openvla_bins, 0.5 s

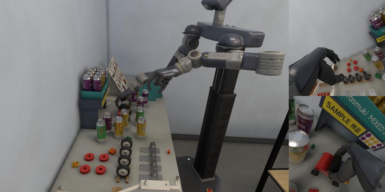R -140 76 1390, -5 92 39, -100 -5 -1, 57, tips 17 10 124, 22 82 125, 6 82 125, -10 43 56, -22 41 51. L 52 -35 981, -42 86 29, 87 29 40, 41, tips 15 -19 124, 24 -75 126, 7 -75 126, -10 -40 66, -21 -39 60. Base. Camera 1568, 6 -91 -42

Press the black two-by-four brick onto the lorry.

128 130 128 128 128 128 113 128 128 128 128 128 128 128 128 128 128 128 128 128 128 128 128 128 128 128 128 128 111 128 128 128 128 128 128 128 128 128 128 128 128 128 128 128 128 128 128
